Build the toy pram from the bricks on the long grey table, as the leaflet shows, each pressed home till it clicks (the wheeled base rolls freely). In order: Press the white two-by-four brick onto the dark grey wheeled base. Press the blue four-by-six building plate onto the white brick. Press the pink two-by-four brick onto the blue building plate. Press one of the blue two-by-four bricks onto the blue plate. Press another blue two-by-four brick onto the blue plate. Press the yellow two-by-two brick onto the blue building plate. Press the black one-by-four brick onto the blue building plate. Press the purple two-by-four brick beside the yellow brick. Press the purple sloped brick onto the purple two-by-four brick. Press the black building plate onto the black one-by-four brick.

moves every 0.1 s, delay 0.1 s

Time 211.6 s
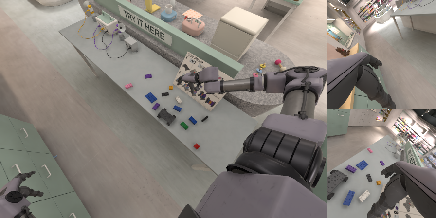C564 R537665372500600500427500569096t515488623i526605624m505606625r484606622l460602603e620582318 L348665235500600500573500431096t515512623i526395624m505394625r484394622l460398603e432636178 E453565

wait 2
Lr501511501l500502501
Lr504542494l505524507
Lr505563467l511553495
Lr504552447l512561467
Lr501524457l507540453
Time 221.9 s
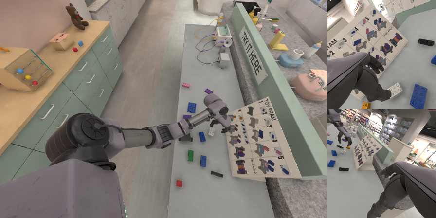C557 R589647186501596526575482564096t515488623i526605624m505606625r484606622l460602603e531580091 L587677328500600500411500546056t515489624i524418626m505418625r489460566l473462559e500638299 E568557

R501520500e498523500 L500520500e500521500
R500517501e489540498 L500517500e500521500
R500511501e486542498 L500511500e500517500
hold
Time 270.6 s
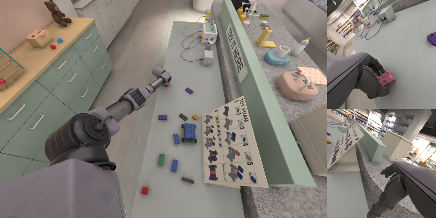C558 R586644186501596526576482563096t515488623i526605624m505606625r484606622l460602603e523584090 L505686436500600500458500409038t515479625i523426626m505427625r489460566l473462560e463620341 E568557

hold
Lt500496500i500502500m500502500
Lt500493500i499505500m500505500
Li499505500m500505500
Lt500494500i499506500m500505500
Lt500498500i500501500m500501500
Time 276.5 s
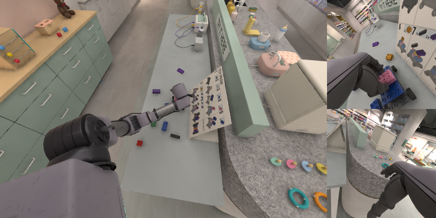C557 R588644190501596526576482562096t515488623i526605624m505606625r484606622l460602603e524584095 L531671390501600502489502401025t516472624i522431625m505432625r488457556l472460551e460643322 E568557

hold
hold
hold
L500500499t503470489
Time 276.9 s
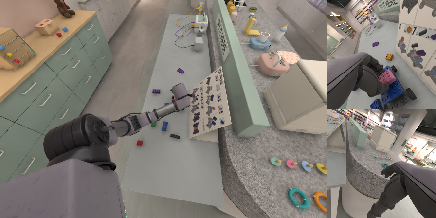C557 R588644190501596526576482562096t515488623i526605624m505606625r484606622l460602603e524584095 L531671390501600502489502401025t516472624i522431625m505432625r488457556l472460551e460643322 E568557

L500499499
L500499500
L500498502
L500499503499500500500
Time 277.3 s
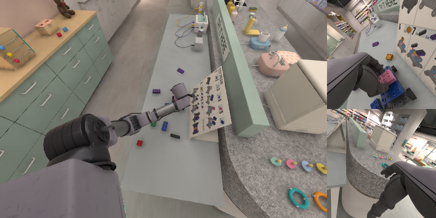C557 R589645183501596526576482563096t515488623i526605624m505606625r484606622l460602603e526584088 L531671382501600501490501401026t515472624i522431625m505432625r488457556l472460551e460643315 E568557

hold
L500501500
L500502499
L500504499
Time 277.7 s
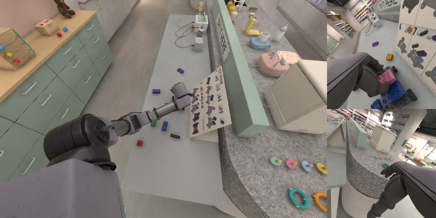C557 R587644190501596526576482562096t515488623i526605624m505606625r484606622l460602603e524584095 L531671390501600501489501401026t515472624i522431625m505432625r488457556l472460551e460642323 E568557

L500505499
L500506498
L499508497
L499510496
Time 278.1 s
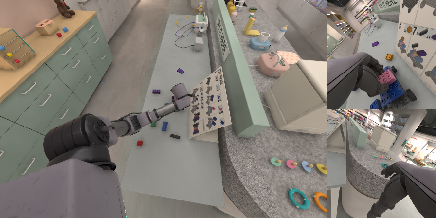C557 R588644190501596526576482562096t515488623i526605624m505606625r484606622l460602603e524584095 L531671390501600501489501401025t515472624i522432625m505432625r488457556l472460551e460643322 E568557

L499512496
L499514495
L498515495
L499516494t503469488m500514495
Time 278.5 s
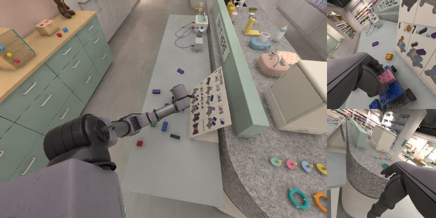C557 R587644190501596526576482562096t515488623i526605624m505606625r484606622l460602603e524584095 L531672390501600502490502401025t515472624i522432625m505432625r488457556l472460551e460643322 E568557

L499518493
L499501498499500500500
hold
hold
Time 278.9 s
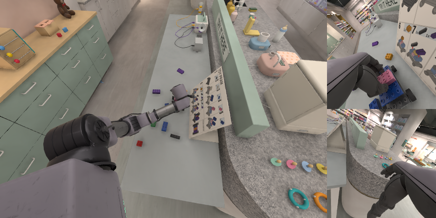C557 R587644190501596526576482562096t515488623i526605624m505606625r484606622l460602603e524584095 L531672390501600501490501401025t515472624i522432625m505432625r488457556l472460551e459643322 E568557

hold
hold
hold
hold
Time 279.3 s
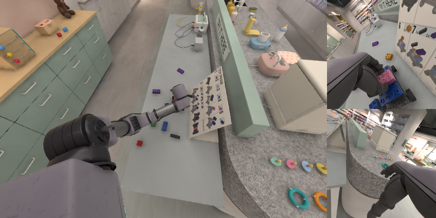C557 R588644190501596526576482562096t515488623i526605624m505606625r484606622l460602603e524584095 L531672390501600502490502401025t514472624i522432625m505432625r488457556l472460551e459643322 E568557

L500502500499501501500t503476492i499512497m500511496
Lt501492498i500504499m500504499
L500501500t500501500i500499500m500499500
hold
